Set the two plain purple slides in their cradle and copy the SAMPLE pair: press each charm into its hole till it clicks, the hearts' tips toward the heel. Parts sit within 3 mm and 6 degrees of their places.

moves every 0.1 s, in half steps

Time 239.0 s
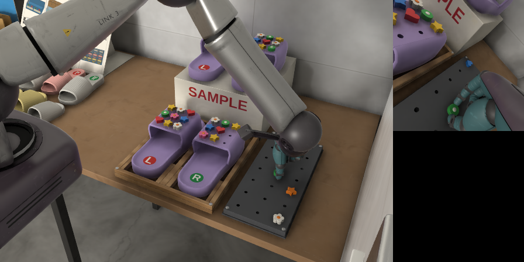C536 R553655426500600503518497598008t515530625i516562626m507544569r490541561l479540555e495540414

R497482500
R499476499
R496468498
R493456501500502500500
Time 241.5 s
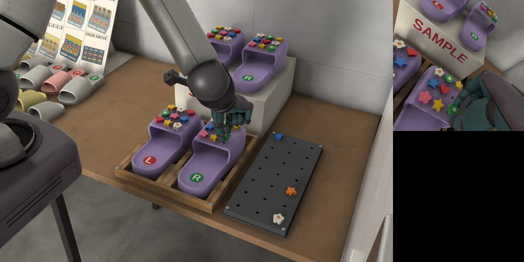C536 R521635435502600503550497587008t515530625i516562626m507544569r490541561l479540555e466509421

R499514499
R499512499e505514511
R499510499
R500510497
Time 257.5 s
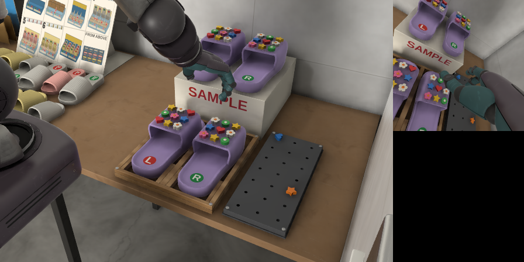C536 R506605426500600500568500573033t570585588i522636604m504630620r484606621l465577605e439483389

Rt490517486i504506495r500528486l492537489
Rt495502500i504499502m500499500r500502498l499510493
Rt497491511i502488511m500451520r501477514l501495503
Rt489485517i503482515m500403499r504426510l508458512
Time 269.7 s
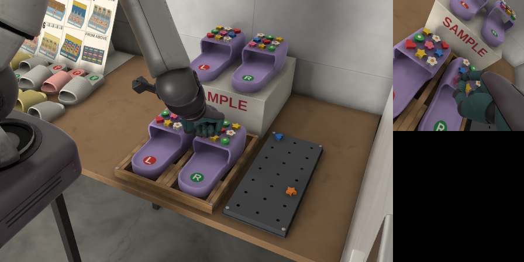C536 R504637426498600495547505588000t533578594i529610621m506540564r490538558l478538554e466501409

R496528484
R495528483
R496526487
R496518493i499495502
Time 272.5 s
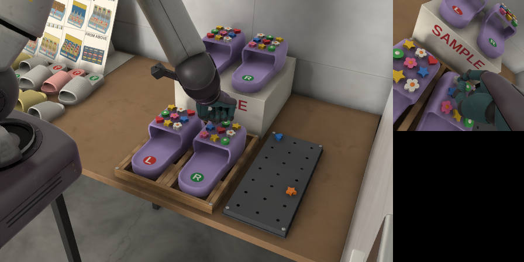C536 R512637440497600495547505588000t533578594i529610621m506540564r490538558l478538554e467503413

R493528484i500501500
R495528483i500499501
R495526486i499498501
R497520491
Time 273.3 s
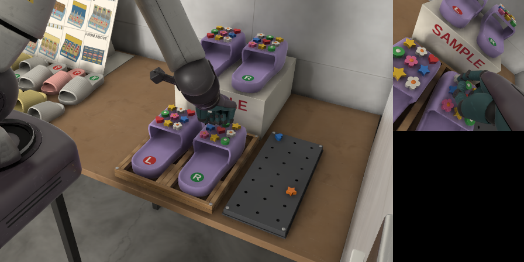C536 R512637440498600497547503588000t533578594i529610622m506540564r490538558l478538554e468505413

R500478506
hold
Ri500502499
Ri501504499
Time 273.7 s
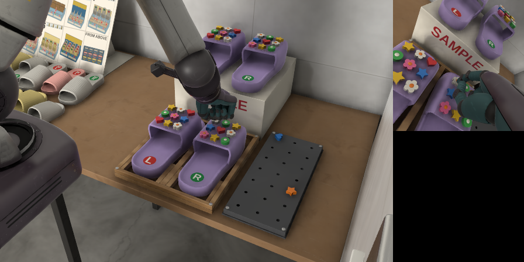C536 R512635441498600495547505588000t533578594i528607622m506540564r490538558l478538554e466502412

hold
hold
R468498516
R437498532
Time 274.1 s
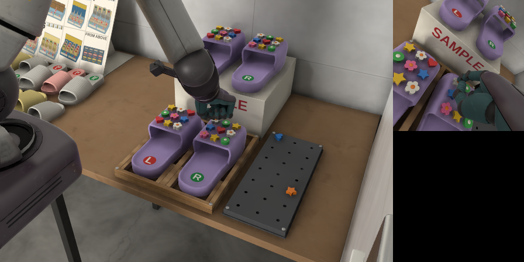C536 R511635441498600495547505588000t532578594i529610622m506540564r490538558l478538554e466502412

R409498546
R406498546
R432504533
R463512516
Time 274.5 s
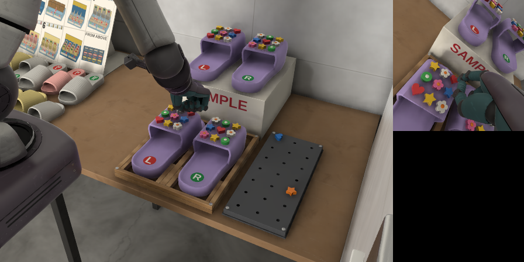C536 R496635449498600495547505588000t533578594i529610622m506540564r490538558l478538554e457500416

R487522498
R495528489
R496528484i500501499
R495528483
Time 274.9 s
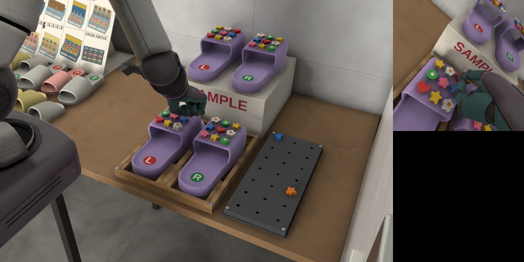C536 R495638448498600497547504588000t533578594i529614620m506540564r490538558l478538554e457502420

R496524487
Ri499495502
R500508500
R503496506i498492503
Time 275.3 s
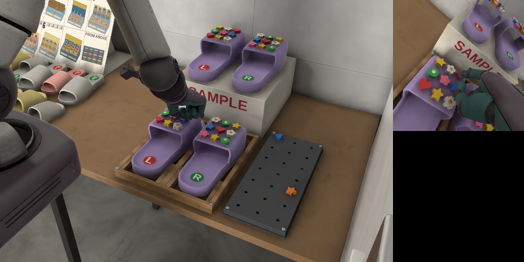C536 R495639448499600499547502588000t533578594i530617618m506540564r490538558l478538554e458504421

R504482510i498491504e486482485
R500474506i498492503e482476478
R485474478i498493503
R472482452
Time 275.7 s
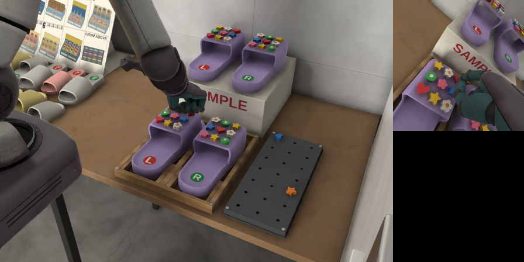C536 R494635447498600496547505588000t533578594i528607622m506540564r490538558l478538554e456500418

R473498448i500501500
R483510467i501503499
R495522483
R495528486
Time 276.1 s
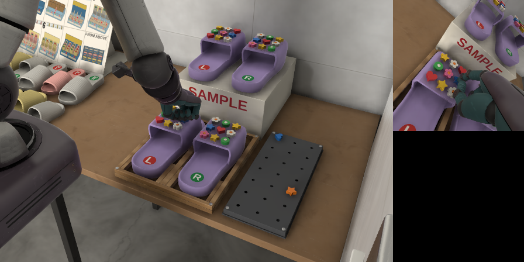C536 R491636442498600495547505588000t533578594i528609621m506540564r490538558l478538554e455500418

R496528484
R495528483
R496526487i500497501
R497518491i499497502
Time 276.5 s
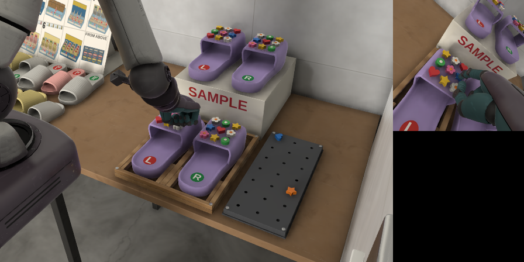C536 R491639440499600499547501588000t532578594i530617618m506540564r490538558l478538554e457503420

R500508500i498492504
R503496509i498490505
R504484513
R501474507i498491504
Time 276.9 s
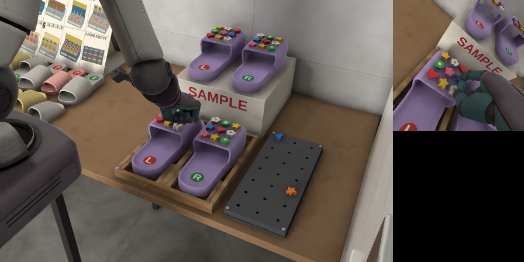C536 R491637442498600497547503588000t533578594i529610622m506540564r490538558l478538554e457502419

R485476478
R472482452
R472498450i501502499
R484510468i501504498
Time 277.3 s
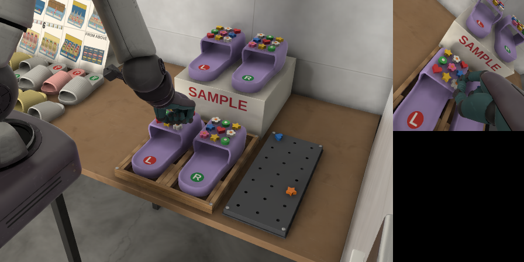C536 R488635436498600496547505588000t532578594i528607623m506540564r490538558l478538554e454498415

R494522481
R495528486
R496528484
R495528483
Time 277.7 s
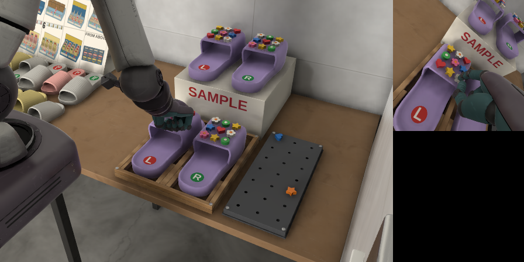C536 R487638434498600497547504588000t533578594i529613620m506540564r490538558l478538554e457501418

R496524487i499496502
Ri499495502
R501508501
R503496509
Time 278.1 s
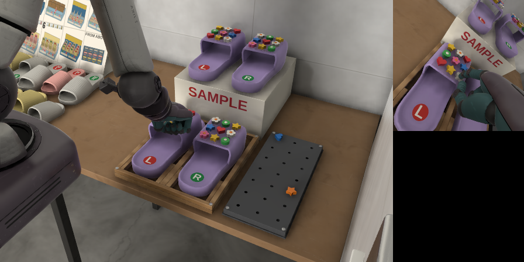C536 R487639433499600499547501588000t533578594i530617618m506540564r490538558l478538554e458502419

R504482513i498492504
R500474514i498492503
R478476520i498491503
R458484525i499496502
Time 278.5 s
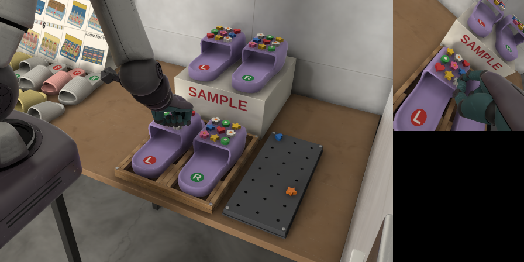C536 R486635436498600496547505588000t532578594i528606622m506540564r490538558l478538554e455498416

R458496523i500501500
R474508510i501504499
R489520497e497520532
R495528489e509528538
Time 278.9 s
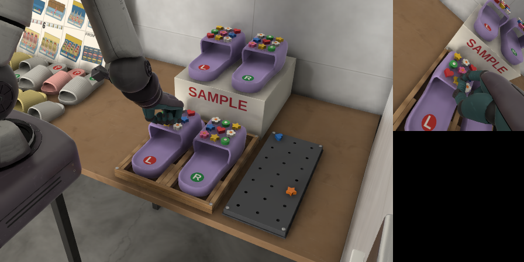C536 R481637438497600495547505588000t533578594i529610621m506540564r490538558l478538554e451498418

R495530483
R495528483
R498526486
R497518491
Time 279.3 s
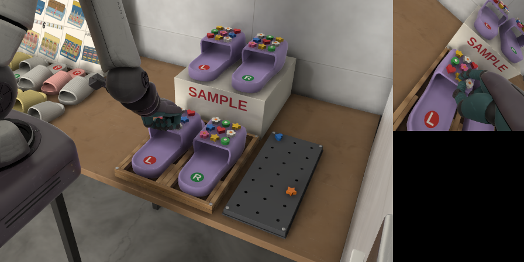C536 R481639436499600499547501588000t533578594i530617618m506540564r490538558l478538554e453502423

R501508501
R503496509
R504484513i498492503
R502474511i498491503
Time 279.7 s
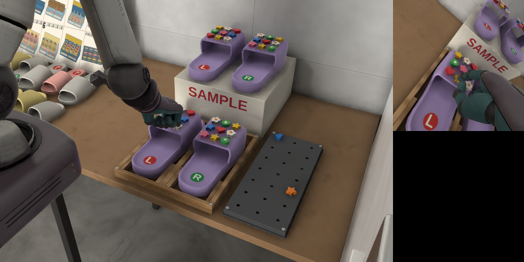C536 R481637437498600497547503588000t533578594i529611621m506540564r490538558l478538554e452501421

R503476506i499492503
Ri500497501
Ri501502499
Ri501504499
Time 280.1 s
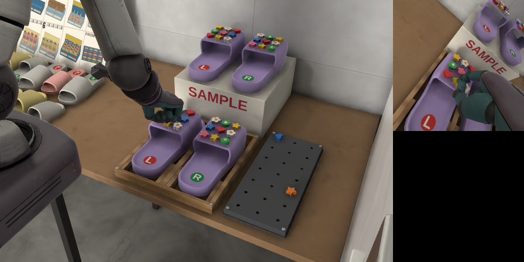C536 R481635438498600495547505588000t533578594i528606622m506540564r490538558l478538554e450497418

hold
hold
R515498527
R527498552
R527504552
